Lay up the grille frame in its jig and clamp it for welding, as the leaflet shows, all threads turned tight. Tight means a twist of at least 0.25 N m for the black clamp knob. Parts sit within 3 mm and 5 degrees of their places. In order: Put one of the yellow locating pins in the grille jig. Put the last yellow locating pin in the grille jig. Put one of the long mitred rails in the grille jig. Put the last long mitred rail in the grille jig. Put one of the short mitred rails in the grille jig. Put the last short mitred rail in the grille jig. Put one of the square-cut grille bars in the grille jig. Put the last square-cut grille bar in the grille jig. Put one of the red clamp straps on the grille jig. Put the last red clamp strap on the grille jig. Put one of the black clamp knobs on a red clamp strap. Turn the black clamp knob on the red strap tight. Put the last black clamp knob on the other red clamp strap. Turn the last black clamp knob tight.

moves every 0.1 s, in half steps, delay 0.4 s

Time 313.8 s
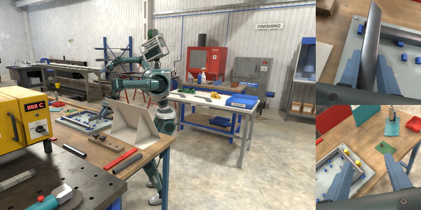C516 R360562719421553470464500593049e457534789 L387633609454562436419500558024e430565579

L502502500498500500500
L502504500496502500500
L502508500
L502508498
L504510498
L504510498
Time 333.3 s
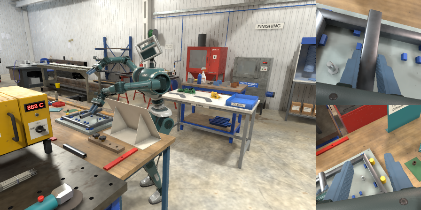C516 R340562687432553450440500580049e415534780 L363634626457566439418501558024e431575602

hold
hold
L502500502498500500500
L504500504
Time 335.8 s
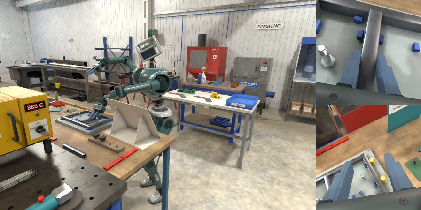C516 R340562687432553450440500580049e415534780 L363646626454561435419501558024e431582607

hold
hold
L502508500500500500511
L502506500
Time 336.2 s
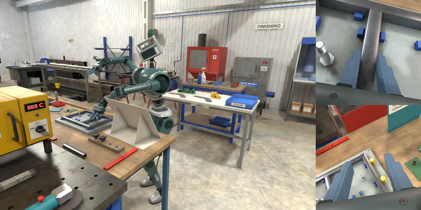C516 R340562687432553450440500580049e415534780 L363648626454561435419501558024e431583607

L500502500
hold
hold
hold
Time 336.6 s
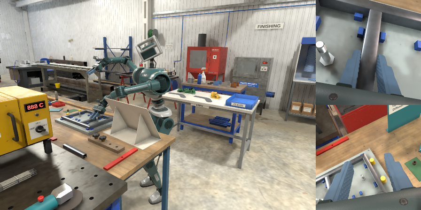C516 R341562687432553450440499580049e415534780 L364648626454561436419500558029e431584607

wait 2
R499514524502498498500 L500474500
R498532554505496494500 L500442500
R499548586505494492500 L500412500
R499558602507492491500 L502392496500502500500
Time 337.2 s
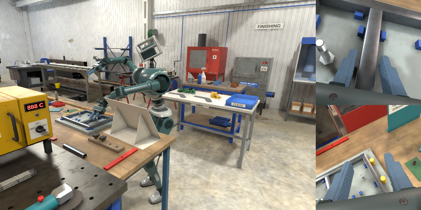C516 R340562687432553450440500580049e415534780 L364648626454561435419501558035e431584607

R498564610509490489500 L507382487500504500500
R498566610509490489500 L511382475498506500500
R498566612509492489500e523640511 L516388464498510500500
R496566614511492489500e526614501 L523394454498514500503
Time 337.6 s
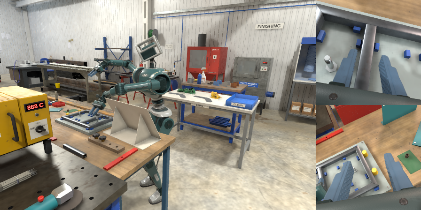C516 R340569700436557449438500578049e418545788 L364634626454561436419500559035e431577604

R497568616511492489500e528588497 L531400441498518502500
R498566614511492489500 L534410431498520502500
R497566616511492489500 L539422422498524502500e579452402
R497566616511492491500 L542434414500526504504e595460400
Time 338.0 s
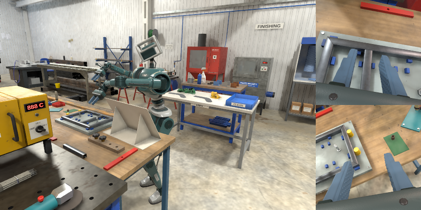C516 R340583724444565448432500573049e424576795 L367609620450560438423501564036e434562594

R497566616511492491500 L546440410500526504500
R497564618513492489497 L546442408498526504500
R497564618513492489497 L546444408498526502500
R495564618513492491500 L546444408498528502504
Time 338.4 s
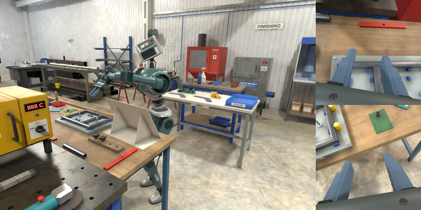C516 R340598749453572449427500568049e429591794 L374591604439559447435501576042e447550574

R495564616513494491500 L548442411500528504500e639516447
R496558610513494491500 L548442411500528504500e635520462
R496544588511494493500 L546444412498526504500e619526477
R497530564 L543450416498524504503e604528487
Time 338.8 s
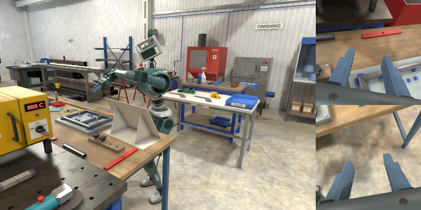C516 R340612773462579452422501563046e431593794 L384578585428557460451501587046e473547554

R498514536504500498500 L535460433500520504500
L525470456500514502500
L510486479
hold
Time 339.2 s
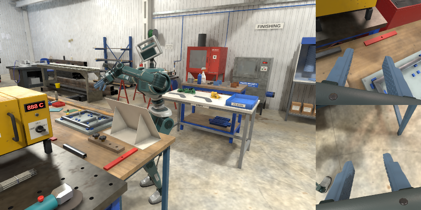C516 R339623794469584455419501558046e427587794 L395566566420554474470501595049e501551546

hold
hold
R500500500
hold
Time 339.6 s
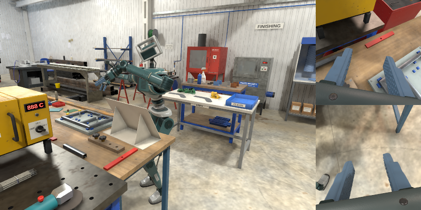C516 R339624797469585456419500558046e426585794 L399561558418553481478500598049e512555545

L500502500
hold
R500500498 L502502498
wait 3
B500500502
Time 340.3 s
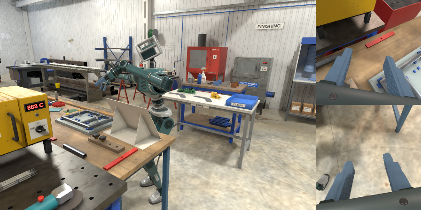C516 R339624797469585457419500559046e426585794 L399561558418553481478500598049e512555545

B500500506
B501499512
B501498519
B501498526
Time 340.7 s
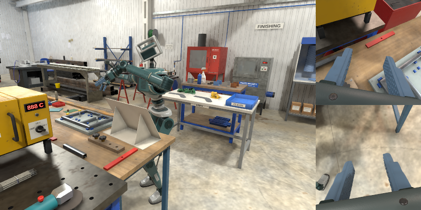C516 R339624796469585457419500559046e426585794 L399561558418553481478500597049e513555545

B501497532
B501497538
R498500500 B502496544
B502496550
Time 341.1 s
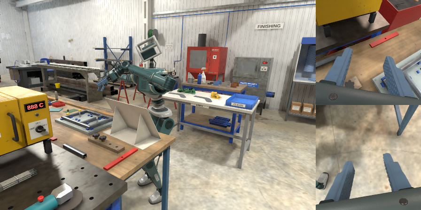C516 R333624790471585455416500555046e422585792 L404561554419554477474500596049e517555546

B502495555
B502495560
L500500500 B503494564
B503494568
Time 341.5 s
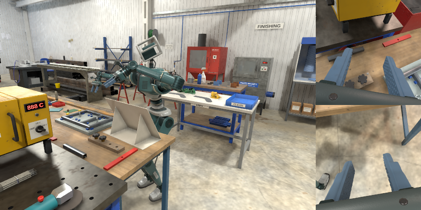C516 R320624771477585452410500544046e408585784 L419561545422553468462500593049e530555551

B503494572
B503494576
B503493579
B503493581
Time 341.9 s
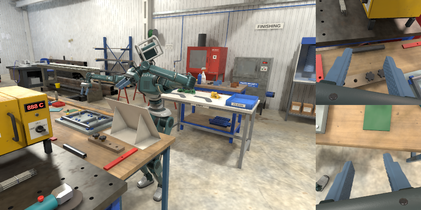C516 R304624739486585449404500527046e389585769 L442561535429553454446500584049e551555561

B504493582
B504493583
B503493585
B503493585
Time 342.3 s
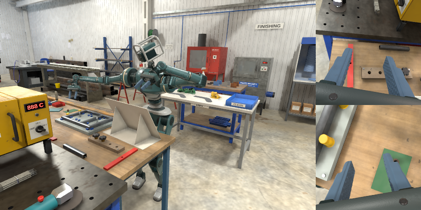C516 R293624695498585447400500504046e369585745 L475561529442553439428500569049e573555579

B504493585
B504493584
B503493582
B503493580
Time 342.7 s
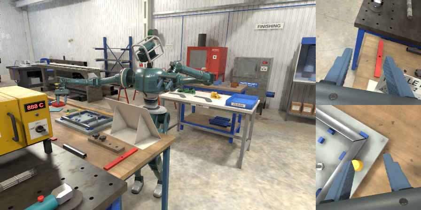C516 R292624646512585448402501479046e353585713 L510561531459553426413500549049e593555604

B503493578
B503493576
B503494572
B503494568
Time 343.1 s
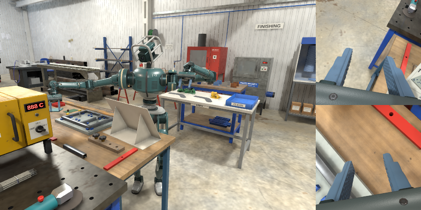C516 R304624598524585453411501455046e346585679 L544561542479553418403500525049e606555633

B503494564
B502495560
B502496555
B502496550
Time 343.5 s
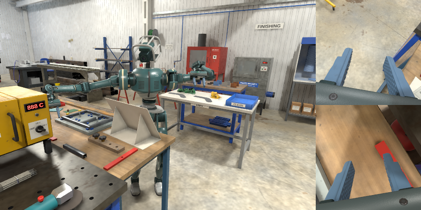C516 R324624560534585459423500436046e348585647 L571561559498553415400500503049e611555662

B502496544
B501496538
B501497532
B501498526
